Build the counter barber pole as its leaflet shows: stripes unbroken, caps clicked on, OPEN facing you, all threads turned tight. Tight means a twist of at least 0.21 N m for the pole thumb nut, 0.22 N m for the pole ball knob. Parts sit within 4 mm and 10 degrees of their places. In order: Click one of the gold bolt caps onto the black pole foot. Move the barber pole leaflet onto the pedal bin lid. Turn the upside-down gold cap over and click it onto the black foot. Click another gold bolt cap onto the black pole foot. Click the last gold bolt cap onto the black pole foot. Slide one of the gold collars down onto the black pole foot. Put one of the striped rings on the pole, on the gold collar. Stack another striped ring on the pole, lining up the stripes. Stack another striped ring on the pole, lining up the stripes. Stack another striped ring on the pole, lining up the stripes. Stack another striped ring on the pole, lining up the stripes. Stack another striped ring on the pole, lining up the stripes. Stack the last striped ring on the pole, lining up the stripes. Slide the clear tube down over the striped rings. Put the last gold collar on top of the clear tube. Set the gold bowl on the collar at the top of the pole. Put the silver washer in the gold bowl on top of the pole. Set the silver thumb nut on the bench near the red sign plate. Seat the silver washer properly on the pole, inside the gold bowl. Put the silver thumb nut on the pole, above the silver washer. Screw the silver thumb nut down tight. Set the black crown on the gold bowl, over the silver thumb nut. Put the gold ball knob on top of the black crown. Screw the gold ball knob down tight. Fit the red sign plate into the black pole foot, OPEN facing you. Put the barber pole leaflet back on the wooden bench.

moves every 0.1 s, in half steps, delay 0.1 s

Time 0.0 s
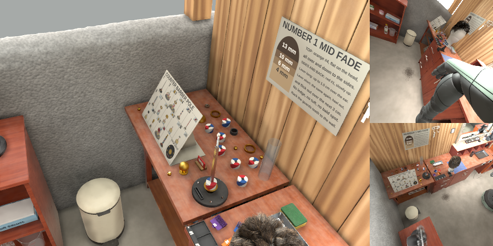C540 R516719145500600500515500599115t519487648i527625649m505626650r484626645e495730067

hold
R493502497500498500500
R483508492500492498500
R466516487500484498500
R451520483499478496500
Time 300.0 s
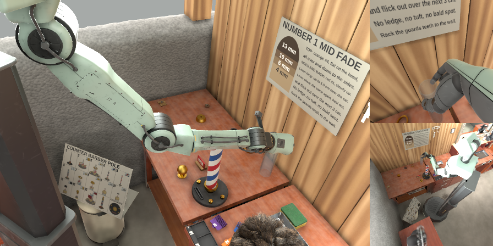C540 R607713473510571570599500485032t519521649i520590650m508554576r487551568e488657417

R492486497
R485470492501498499500
R478450488501496499500
R468434483501496501500
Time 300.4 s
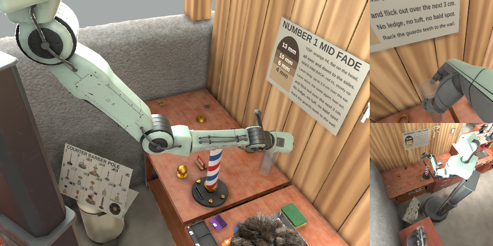C540 R605710472510571570599500486032t519521649i520590650m508554576r487551568e485659417

R461422479501496501500
R454418477500494500500
R447412478500492500500
R440406477501492501500
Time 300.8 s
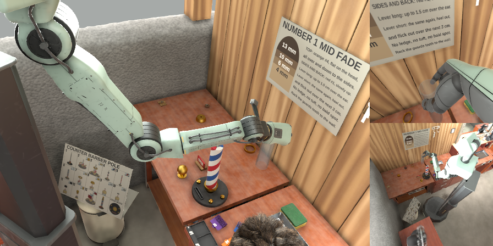C540 R597694468508571570599499489032t519521649i520590650m508554576r487551568e477664413

R437402474501494501500
R433400472501494501500
R427398475501492501500
R426398473501492501500
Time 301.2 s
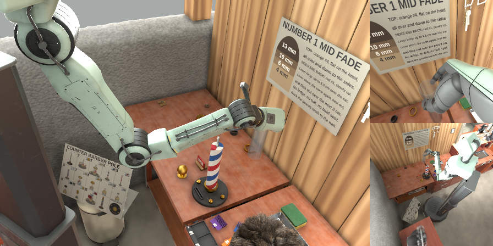C540 R580670462506571570600499492032t519521649i520590650m508554576r487551568e468668410

R426398473501492501500
R426398473501492501500
R425398472501492501500
R423400473500492503500
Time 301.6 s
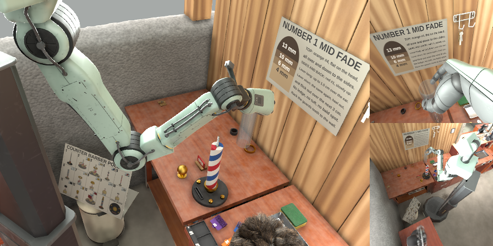C540 R564648456503570571600499496032t519521649i520590650m508554576r487551568e468668408

R420406473
R420414473500494500500
R429450476
R451514486500498503500
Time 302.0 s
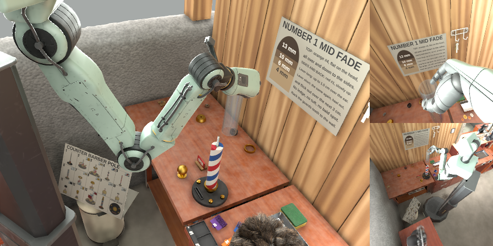C540 R548630450502570571600499498032t519521649i520590650m508554576r487551568e472667406

R475560493
R492572500
R499562501
R500544500
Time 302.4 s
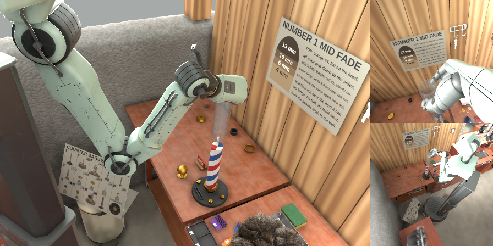C540 R541641448500570571600500499032t519521649i520590650m508554576r487551568e457672405

R499526499
R499510499
hold
hold
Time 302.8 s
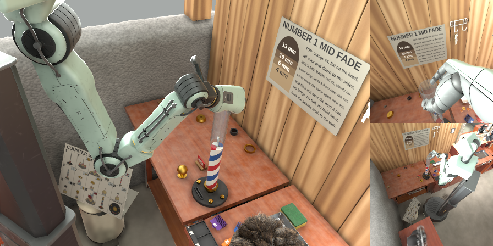C540 R541646448500570571600500499032t519521649i520590650m508554576r487551568e454673405

R490500501499500496500
R482500501499500490500
R473502500499500487500
R469504502500500486500
